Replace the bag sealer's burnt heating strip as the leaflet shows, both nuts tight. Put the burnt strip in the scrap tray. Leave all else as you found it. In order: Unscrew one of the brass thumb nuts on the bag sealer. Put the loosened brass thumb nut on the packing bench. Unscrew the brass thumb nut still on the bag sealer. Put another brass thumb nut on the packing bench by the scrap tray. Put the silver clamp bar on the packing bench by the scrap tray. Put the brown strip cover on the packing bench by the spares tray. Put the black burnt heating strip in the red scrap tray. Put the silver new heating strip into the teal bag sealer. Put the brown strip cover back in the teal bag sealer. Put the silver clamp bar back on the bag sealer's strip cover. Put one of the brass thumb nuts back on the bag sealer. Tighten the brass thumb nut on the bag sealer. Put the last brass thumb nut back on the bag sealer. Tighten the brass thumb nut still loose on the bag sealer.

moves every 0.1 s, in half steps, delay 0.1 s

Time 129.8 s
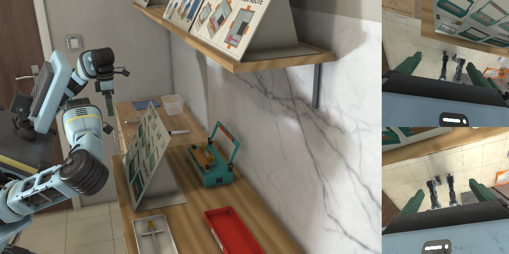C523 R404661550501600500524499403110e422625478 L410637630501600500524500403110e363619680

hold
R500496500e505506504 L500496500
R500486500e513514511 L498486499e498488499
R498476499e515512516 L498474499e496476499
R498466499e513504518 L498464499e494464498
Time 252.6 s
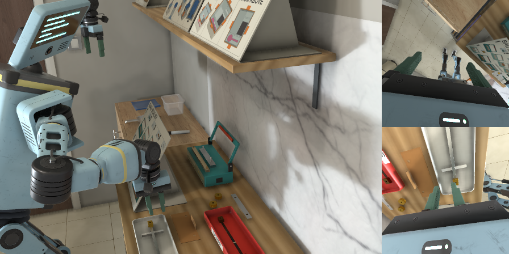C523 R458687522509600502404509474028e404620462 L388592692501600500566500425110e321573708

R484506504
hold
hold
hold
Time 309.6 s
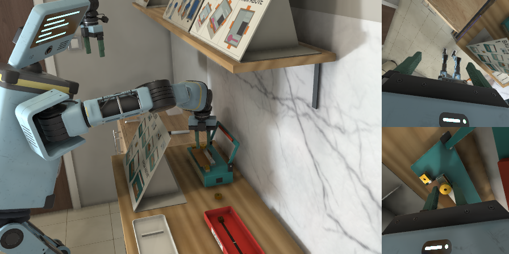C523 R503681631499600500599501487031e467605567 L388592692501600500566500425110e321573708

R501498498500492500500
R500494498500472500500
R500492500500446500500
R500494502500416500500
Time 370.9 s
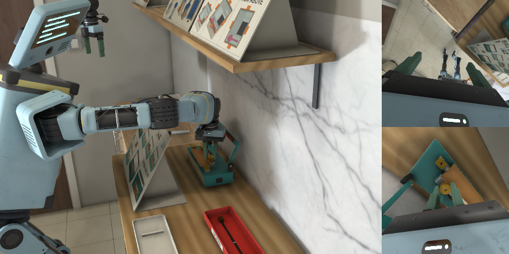C523 R509682604500600500416500555025e470609540 L388592692501600500566500425110e321573708

R500500500498570500500
R500500500500556500500
R500500500500552500500
R500500500500552500500
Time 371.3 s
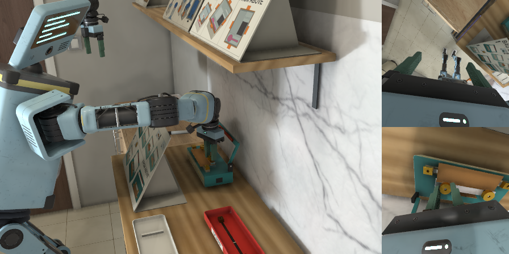C523 R509682604500600500446500584025e470609540 L388592692501600500566500425110e321573708

R500500500500550500500
R500500498500550500500
R500500498500552500500
R500500498500552500500e501492506
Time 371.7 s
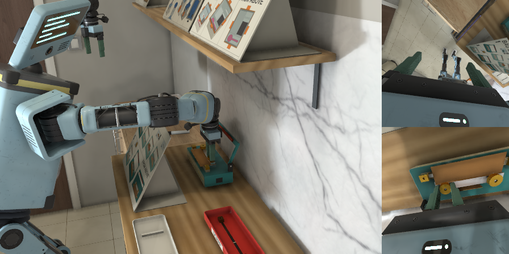C523 R509682604500600500482500598025e470608540 L388592692501600500566500425110e321573708

R500500500500552500500
R500500500500494500500
hold
hold
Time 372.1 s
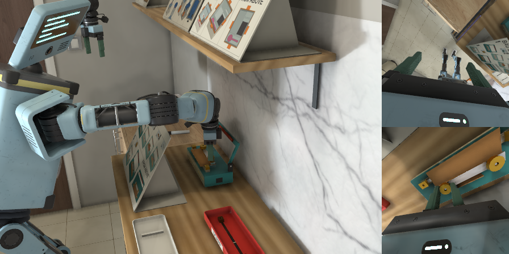C523 R509682604500600500493500600025e470608540 L388592692501600500566500425110e321573708

hold
hold
R500500500500514500500
R500500500500524500500
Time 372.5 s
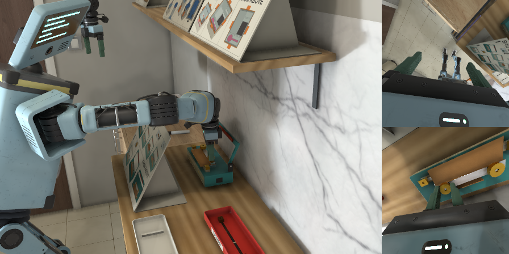C523 R509682604500600500496500600025e470608540 L388592692501600500566500425110e321573708

R500500500500520500500
hold
hold
R500500500500504500510
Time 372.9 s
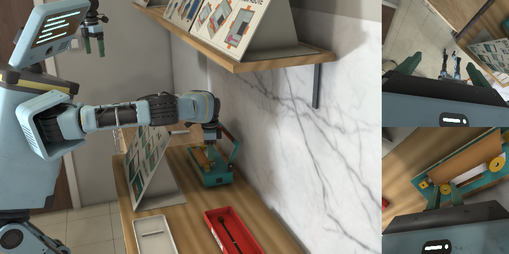C523 R509682604500600500504500600026e470608540 L388592692501600500566500425110e321573708

R500500500500504500506
R500498500
R500484500500500500500
R500466500500500500529
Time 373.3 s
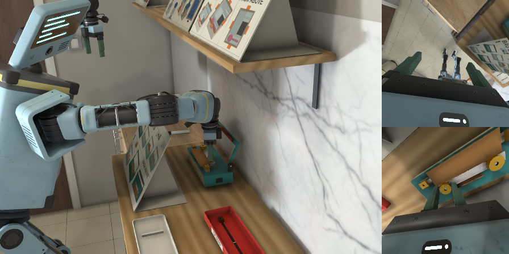C523 R509681604500600500505500600031e470607540 L388592692501600500566500425110e321573708

R500440500
R501422496
R499422471
R496432443
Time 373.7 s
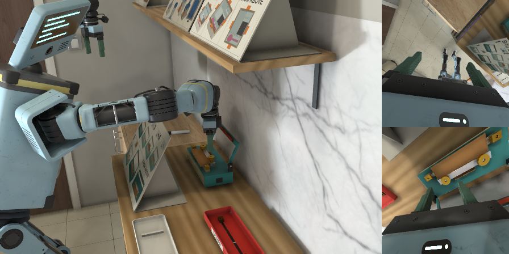C523 R509664599501600500506500600060e469602536 L388592693501600500566500425110e321573708

R494452419
R493470407
R493482409
R494486421
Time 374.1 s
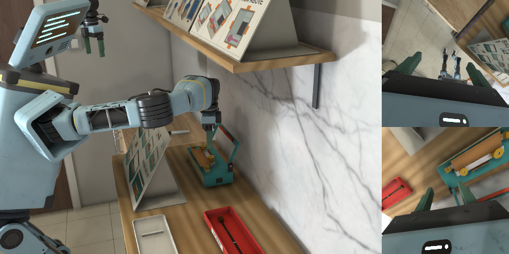C523 R508658583501600501506499600060e465601518 L388592692501600500566500425110e321573708

R495490441498500500500
R499494463
R500498484
hold
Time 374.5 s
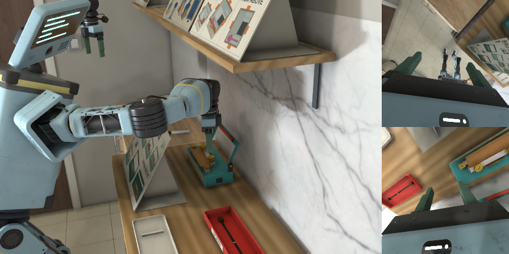C523 R507657573500600500506500600060e463602511 L388592692501600500566500425110e321573708

hold
hold
hold
hold
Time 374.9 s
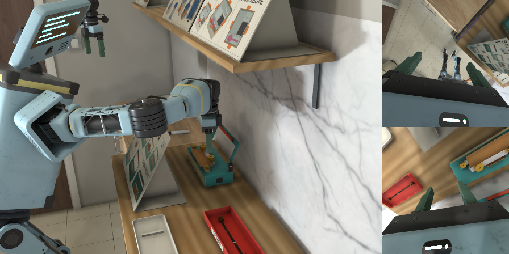C523 R507657574500600500506500600060e463602511 L388592692501600500566500425110e321573708

hold
hold
hold
hold
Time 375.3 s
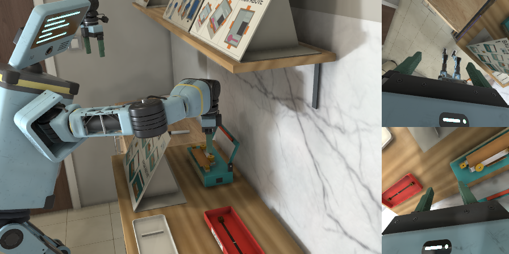C523 R507657574500600500506500600060e463602511 L388592692501600500566500425110e321573708

done
